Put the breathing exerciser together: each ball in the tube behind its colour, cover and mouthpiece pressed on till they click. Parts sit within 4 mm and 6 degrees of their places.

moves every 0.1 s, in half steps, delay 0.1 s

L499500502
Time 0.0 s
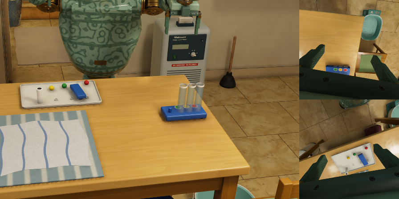C529 R423664736499600500599500512110e356632752 L542680722500600501599500512110e576647782

R499500502 B501499498
B504497493
L500498500 B509495487
B513493481
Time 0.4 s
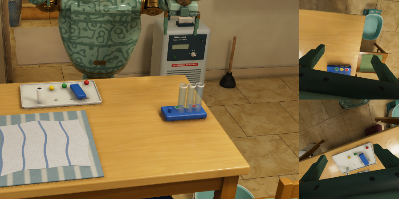C529 R420664735499600500600501510110e353632752 L539680719500600500600500510110e574647777

R499500497 B516490476
B518488471
B520487468
B522486466
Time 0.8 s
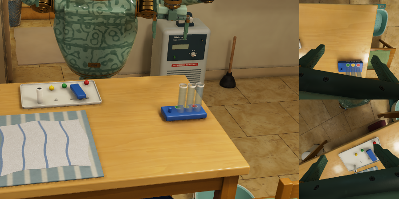C529 R408664730499600501600500501110e342632752 L525680703500600501600500502110e565647759

B522486465
B521486466
B520487469
B518489473
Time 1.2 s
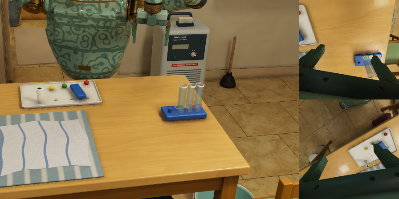C529 R392664725500600501600500491110e329632754 L506680687500600501600500492110e552647738

B515491477
B511493483
B507496489
hold
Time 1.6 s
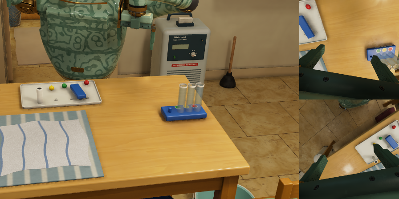C529 R384664722500600501599500486110e323632755 L495680678500600501599500486110e544647727

hold
hold
hold
hold
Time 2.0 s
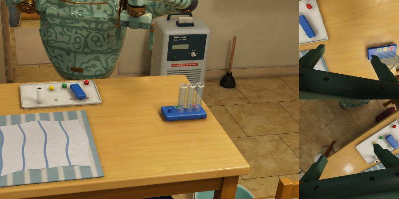C529 R384664723500600501599500486110e323632755 L495680678500600501599500486110e544647727

hold
hold
L492504507
L480512511497500501485
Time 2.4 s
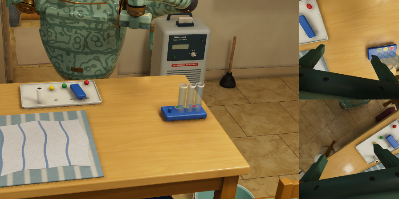C529 R384664723500600501599500486110e323632755 L494681679500600501599500486110e544647727

L463524521498498499500
L448534530500496500482
L434542539
L427546544500496500486
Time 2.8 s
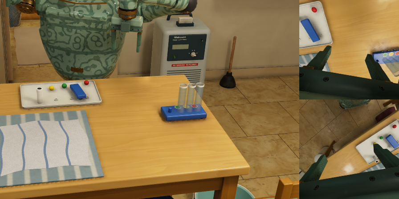C529 R384664722500600501599500486110e323632755 L484688685500600500599500488081e542648725

L424548544
L424548544501496503486
L424548544501496503500
L425548543499496502486
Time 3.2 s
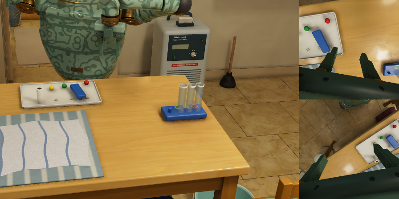C529 R384664722500600501599501486110e323632755 L468699694500600500600500491053e535648719

L425548543500496500500
L425550543502496501493
L438554536
L455554527499498502500
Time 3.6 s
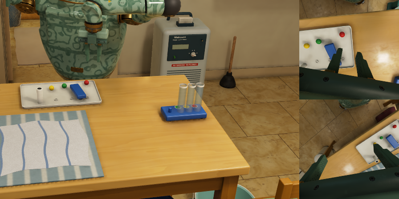C529 R384664722500600501599500486110e323632755 L452710703501600500600499494032e524648711

L475544516
L490530506
L497516501
hold
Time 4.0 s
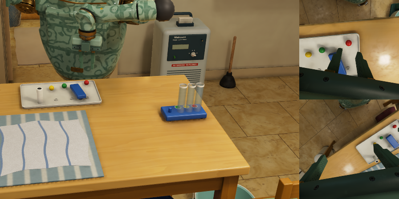C529 R384664722500600501599500486110e323632755 L449717704500600500600500494032e520651709

hold
hold
hold
L501508503e503512495
L501520503
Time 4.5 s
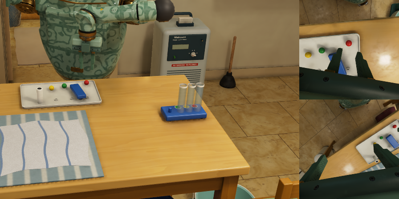C529 R384664723500600501599500486110e323632755 L449718705500600500600500494032e520653708

L499538502502500501500
L497552501
L499558502
L499554502
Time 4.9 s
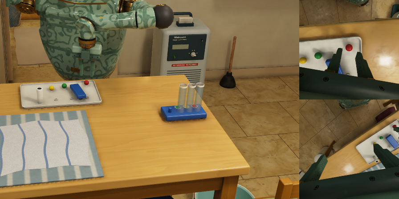C529 R384664722500600501599500486110e323632755 L449727705500600501600500494032e520657706

L499540502
L499526502
L501512503
hold
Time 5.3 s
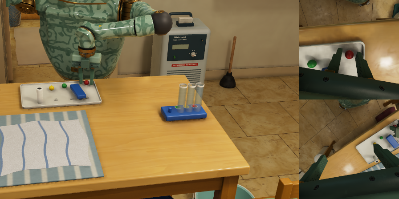C529 R384664722500600501599500486110e323632755 L449735705500600500600500494032e519663705

hold
L500498500500500500484
hold
hold
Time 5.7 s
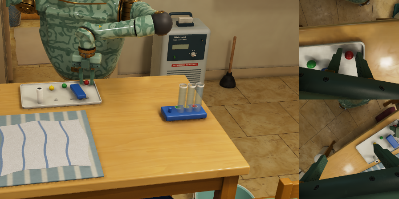C529 R384664722500600501599500486110e323632755 L449735705500600501600500494019e519663705

hold
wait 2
L500486500498500499500
L504468500
L517446494
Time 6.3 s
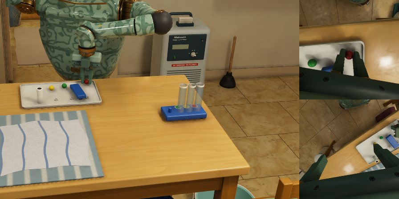C529 R384664722500600501599500486110e323632755 L449731705500600500600500494019e520661705

L536430486
L560434474
L581450466
L594462459
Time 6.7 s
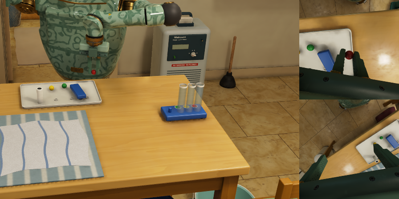C529 R384664723500600501599500486110e323632755 L461718699500600500600500494019e532656713

L598466457
L600468458
L599470459
L600470458
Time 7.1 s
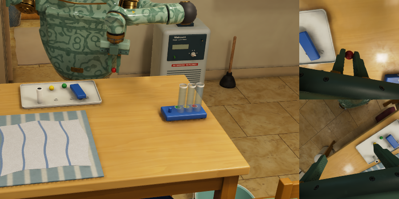C529 R384664723500600501599500486110e323632755 L482711690499600500600501494019e546658724

L598470457
L598470457
L598468457
L600468458
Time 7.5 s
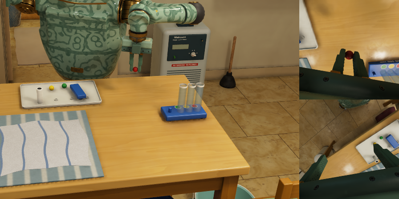C529 R384664722500600501599500486110e323632755 L503705681499600500600501494019e554660732

L600470458
L599468455
L598468457
L598468457
